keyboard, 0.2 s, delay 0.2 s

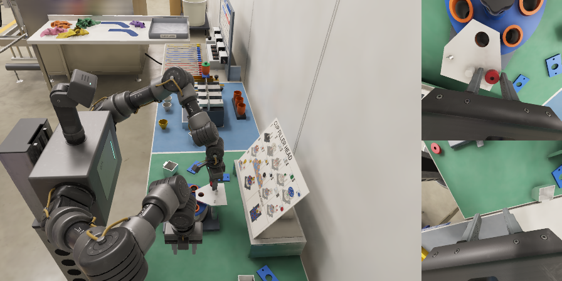R -58 851 476, 0 100 0, 100 0 3, 48. L 39 933 831, 0 100 0, -27 0 96, 37. Base. Camera 1869, 2 64 77, 100 -3 0

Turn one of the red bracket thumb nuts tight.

L> q23
